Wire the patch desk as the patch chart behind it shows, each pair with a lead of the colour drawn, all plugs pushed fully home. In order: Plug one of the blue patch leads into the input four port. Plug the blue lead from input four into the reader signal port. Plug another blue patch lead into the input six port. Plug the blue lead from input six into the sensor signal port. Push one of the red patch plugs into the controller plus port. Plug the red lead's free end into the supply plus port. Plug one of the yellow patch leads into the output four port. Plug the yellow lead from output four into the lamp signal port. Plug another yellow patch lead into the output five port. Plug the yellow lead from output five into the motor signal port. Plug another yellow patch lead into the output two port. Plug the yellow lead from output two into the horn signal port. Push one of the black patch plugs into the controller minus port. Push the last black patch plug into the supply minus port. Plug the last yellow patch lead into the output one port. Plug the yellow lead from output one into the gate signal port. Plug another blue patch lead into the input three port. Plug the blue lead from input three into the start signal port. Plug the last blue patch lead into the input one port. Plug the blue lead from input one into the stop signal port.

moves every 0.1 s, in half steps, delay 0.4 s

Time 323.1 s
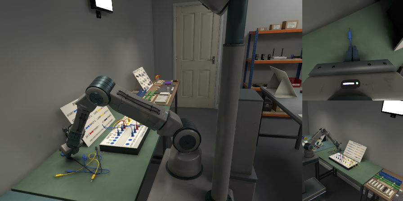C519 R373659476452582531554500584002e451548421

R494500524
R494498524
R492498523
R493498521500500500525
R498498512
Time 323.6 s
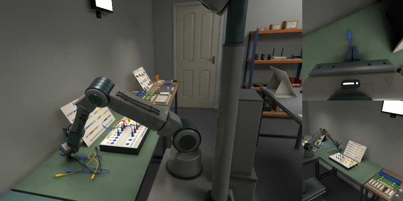C519 R372659479452582531554500584002e450550422

hold
R499498502
R499498502
R500486500
R500474500
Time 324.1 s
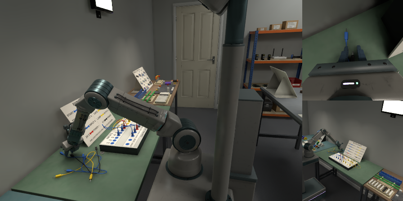C519 R371659483452582531554500584027e449552423

R501478498
hold
hold
hold
hold
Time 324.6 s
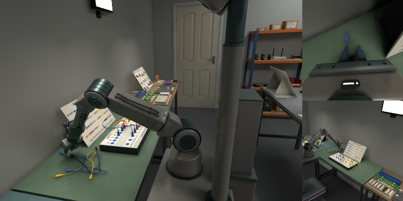C519 R371655483452582531554500584027e450550420

R507496495504502500500
R515496492506504501500
R517508493507504504500e520470551
R510506498510502507500e535460609
R504490502511500510500e541466612
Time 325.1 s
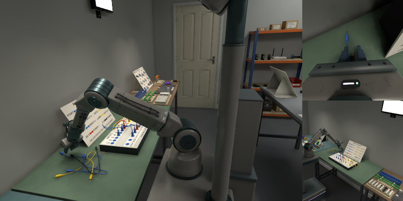C519 R371655483452582532555499584027e450550420

R504488497511500508500e531482579
R499494493511500510500e519496555
R499498497508500511500
R503498499508500511500
R506500497508500515500
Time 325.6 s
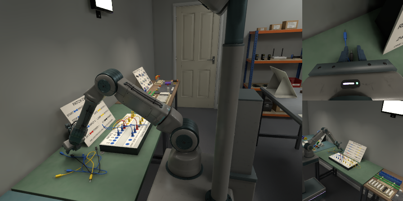C519 R374654482448576539556496583027e456543436

R507502495507496526500
R510502494504492527500
R512504490
R510506489
hold
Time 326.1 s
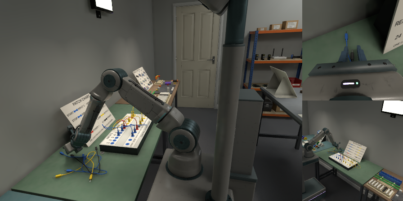C519 R375654481437563545556497583027e461544451

hold
hold
hold
R492502511500506500500
R484506526500512500500
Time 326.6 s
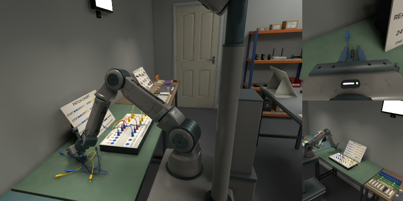C519 R377655479432559544554500584027e462545455

R480508530500514500500
R482506526500512500500
R490502515
hold
R501498503502502501500
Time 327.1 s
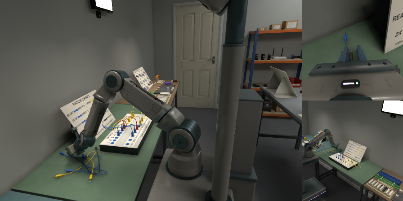C519 R374656483435559548560500580027e459547454

hold
R498500499500500500500
hold
hold
hold
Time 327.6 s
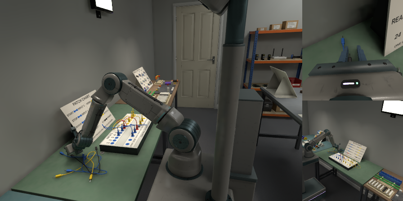C519 R373656485437559551563500578027e458548453

R502506501
R502510501
R500512500
R500512500
R500512500
R500510500
R500510500
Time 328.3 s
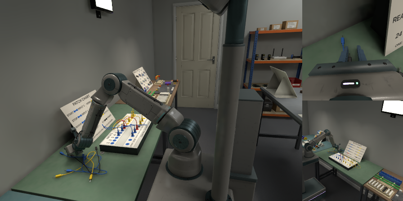C519 R373657486437559551562500578027e458550453

R500512500
R500500500
hold
hold
hold
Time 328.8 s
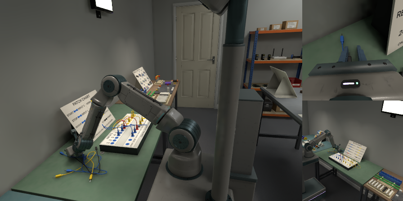C519 R373659486437558551563500578027e457551454

hold
hold
R497498494
R491498486
R490498481
R495498479
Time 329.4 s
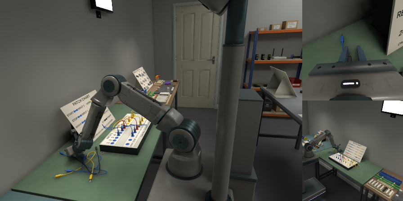C519 R373659486437559551562500578027e457551454

R506498480
R518500482
R524500483
R524500485
R520500488
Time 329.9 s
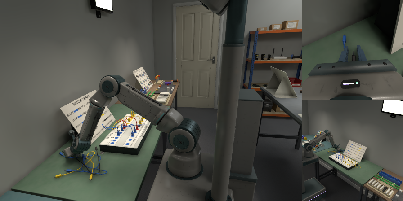C519 R371659481437559551562500578027e456550451

R516500490
R510500494
hold
hold
hold
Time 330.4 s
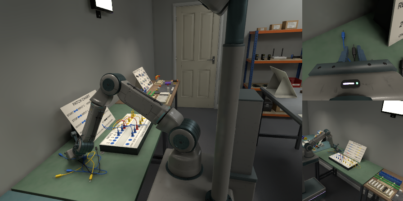C519 R377659477437559551562500578027e457548450

hold
R501500503
R504500505500498500500
R505502503
R504506502
R500510500
R500500500
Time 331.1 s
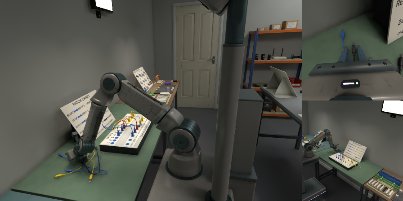C519 R378659477437559551562500578027e458548451

hold
hold
hold
hold
hold
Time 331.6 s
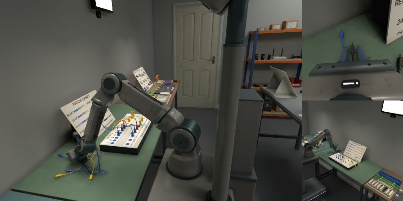C519 R378659477436559550562500579027e458548451

R500500500500500500473
hold
hold
hold
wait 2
R501480498501500503500
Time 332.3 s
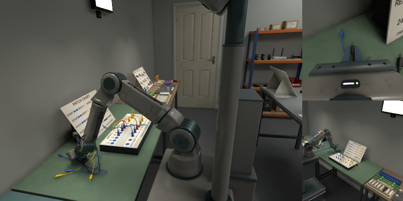C519 R378659477436559550562500579011e458548451

R503456495502500505500
R516422482501502507500
R531402467500508509500
R551402446496516512500
R568416432493526512500
R579432422492532511500
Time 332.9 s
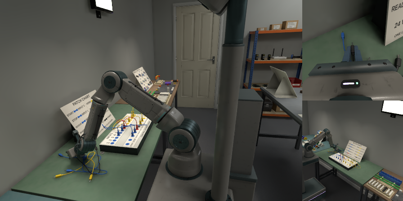C519 R379655477435557550562500579011e460545450

R587444417490536511500
R592452415487538511500
R594454416489538512500
R596454420490538511500
R598454421490538511500
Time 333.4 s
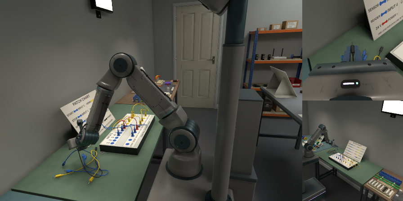C519 R396630460440553560576512564011e476523433

R604452426490538511500
R608448432490538511500
R607442443488542514500
R598436455486546518500
R579426467483548523500
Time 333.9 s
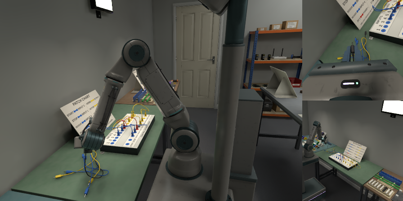C519 R421617438457553572590527534011e492512420

R555416477479552527500
R535416489473554529500
R520420497471554530500
R511424501472552528500
R506426501471550525500
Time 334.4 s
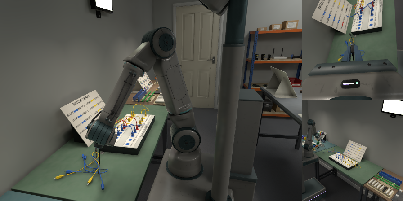C519 R446600426477558578589545493011e515505415

R501426503466552525500
R497424505464552526500
R495424509465548524500
R496424507466546523500
R496422507462546521500
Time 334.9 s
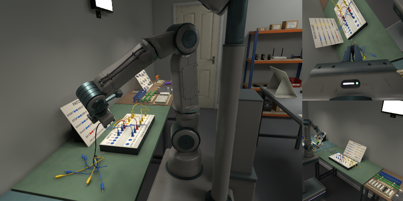C519 R451579425496575567559556441011e530503415

R495418509459546522500
R494408511456544524500
R494396511457540527500
R494386511465532529500
R494386511475522530500
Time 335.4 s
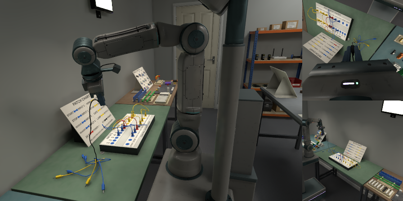C519 R450558426502593537513536408011e536503415

R495398509487512529500
R496414507495506527500
R497438505500502521500
R496462503502502513500
R496482503502500505500
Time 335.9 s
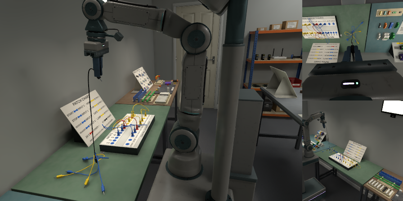C519 R448529429483598507480503402011e540504415

hold
hold
hold
hold
hold
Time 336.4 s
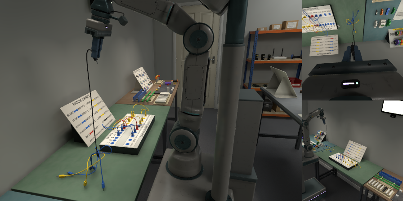C519 R447517430470595507478500403011e541504415

hold
hold
hold
hold
R496500503500500504500
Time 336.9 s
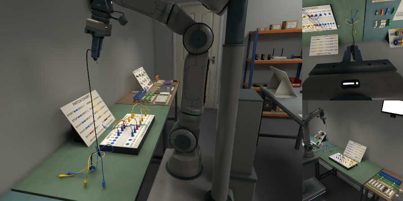C519 R447517430470595507478500403011e541504415

R490498506502500510500
R489498508502500510500
R489498508502500510500
R487494507503502511500
R487490507503502511500
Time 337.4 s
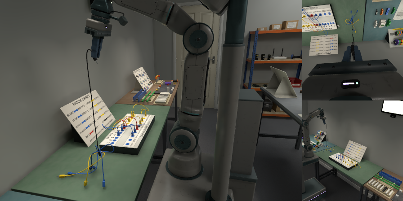C519 R447517431468595507478500402011e542504415

R487482507502500510500
R487476507502500510500
R489464508503500511500
R490450506503500511500
R487430507502500510500
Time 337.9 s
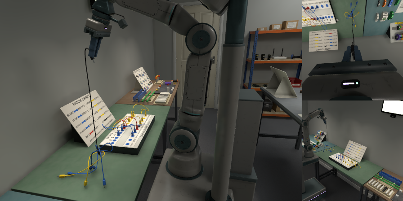C519 R443515432460591510477500403011e543504414

R487420507502500510500
R491446504
hold
R500498500
hold
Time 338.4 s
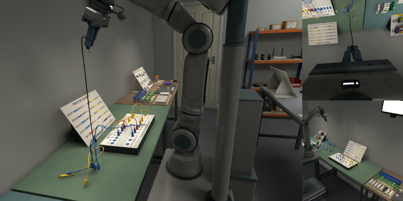C519 R440501434452587511477500403011e536503416

hold
hold
hold
hold
hold
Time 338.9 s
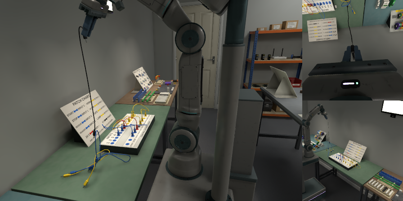C519 R439497435450586512477500403011e535503417

hold
hold
hold
hold
hold
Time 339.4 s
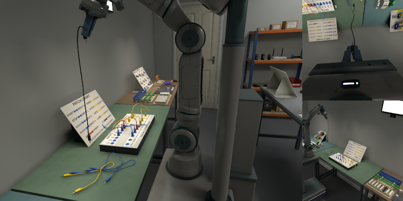C519 R439497435450586512477500403011e535503417

hold
hold
hold
hold
hold
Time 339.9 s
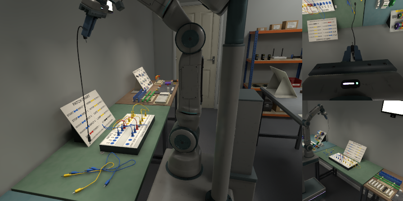C519 R439497435450586512477500403011e535503417

hold
hold
hold
hold
hold
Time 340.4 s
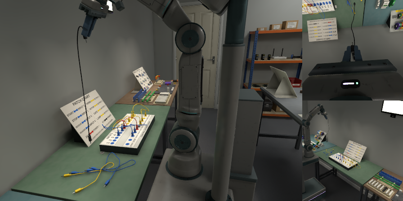C519 R439497435450586512477500403011e535503417

hold
hold
hold
hold
hold
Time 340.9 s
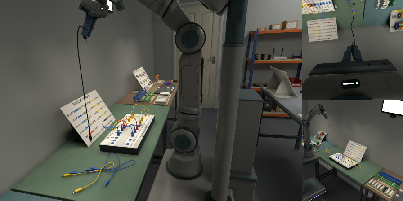C519 R439497435450586512477500403011e535503417

hold
hold
hold
hold
hold
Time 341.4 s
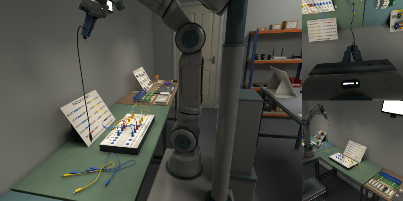C519 R439497435450586512477500403011e535503417

hold
hold
hold
hold
hold
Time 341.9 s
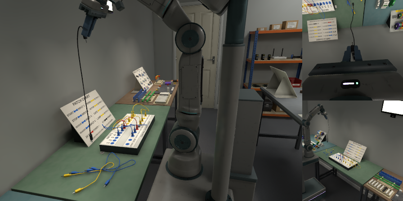C519 R439497435450586512477500403011e535503417

hold
R493510501
R486520501
R476530503
R470536505
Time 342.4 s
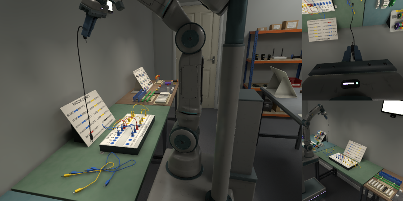C519 R439497435450586512477500403011e535503417

R461542505
R454546505
R445552510
R441554514
R439558518
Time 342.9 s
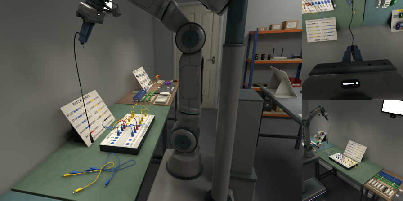C519 R434504435450586512477500403011e534503417

R441560521
R444562525
R447564528
R455566530
R463570532
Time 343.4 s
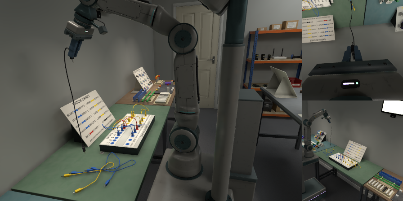C519 R418519439450586512477500403011e526503420

R474572536
R482572538
R494574542
R504576545
R516564551
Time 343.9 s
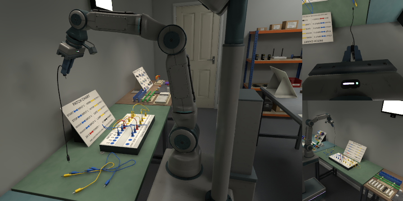C519 R406537447450586512477500403011e519504423

R527552560
R538556574501500503500
R543566586
R547570595501500503500
R547570595
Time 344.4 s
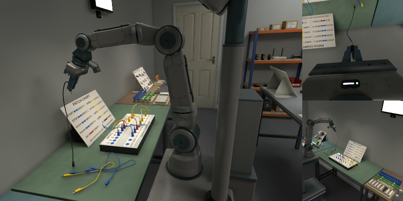C519 R406556459450586511477500403011e519504424

R547570595501500503500
R546570594
R547568595501500503500
R547566595
R549566596503500504500
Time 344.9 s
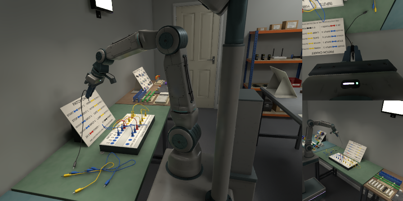C519 R418574483448585511478499403011e519505428

R548564598
R550562599e484520569
R550562599501500503500
R550562599
R546564597501500503500
